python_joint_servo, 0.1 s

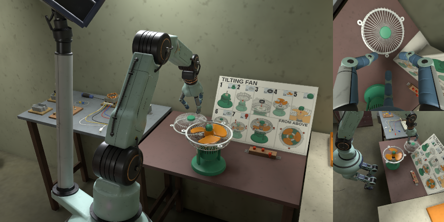R joints -15 21 89 -4 43 79, 563 147 151, 27 7 -96, 46 -88 6, 54, tips 0 -35 146, 31 18 147, -30 17 146. Torso joints 130. Base. Camera -505 -633 797, 66 60 -45, 65 -76 -5
arm.servo_j([-0.259, 0.362, 1.553, -0.072, 0.748, 1.371])
arm.gripper.move(0.054)
arm.move_thumb(0.000, -0.035, 0.146)
arm.move_index(0.031, 0.018, 0.147)
arm.move_middle(-0.030, 0.017, 0.146)
torso.move(0.130)
base.move(0.000, 0.000, 0.000)

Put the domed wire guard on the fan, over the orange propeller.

arm.servo_j([-0.296, 0.596, 1.187, -0.069, 1.047, 1.318])
arm.move_thumb(0.000, -0.035, 0.147)
arm.move_index(0.031, 0.017, 0.147)
arm.move_middle(-0.030, 0.018, 0.146)
